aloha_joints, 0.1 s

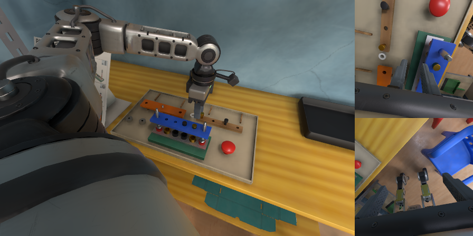R joints 115 31 -91 102 -66 97 -107, 394 -91 331, 0 0 -100, 0 -100 0, 110. L joints 94 73 -103 109 88 -81 -24, 395 350 134, 0 -1 -100, -86 -51 1, 28. Torso joints 413. Base. Head 53 45. Camera 89 66 509, 43 57 -70, 80 -60 0
[1.641, 1.281, -1.802, 1.909, 1.544, -1.409, -0.413, 0.25, 2.006, 0.540, -1.589, 1.787, -1.161, 1.689, -1.872, 1.00, 0.413, 0.000, 0.000, 0.000, 0.927, 0.778]

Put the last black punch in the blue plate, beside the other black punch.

[1.609, 1.113, -1.814, 1.705, 1.560, -1.361, -0.449, 0.25, 2.007, 0.539, -1.590, 1.785, -1.159, 1.689, -1.873, 1.00, 0.413, 0.000, 0.000, 0.000, 0.927, 0.778]
